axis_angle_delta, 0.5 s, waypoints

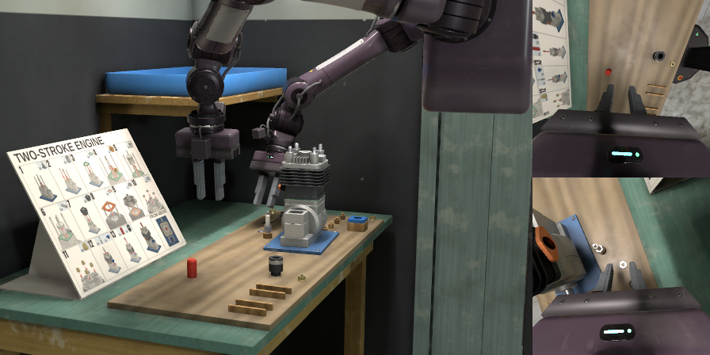R 563 -288 83, 12 44 -89, 96 -28 -1, 29. L 522 118 183, 1 -11 -99, -100 -5 0, 26. Base. Camera -92 1473 475, 34 -92 -17, -94 -35 0

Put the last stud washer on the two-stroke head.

right position: 0.5 1.2 -5.7; rotation: 0.52 -0.64 -0.57 1.5
left position: 0.0 0.0 0.0
base: 0.0 0.0 0.0
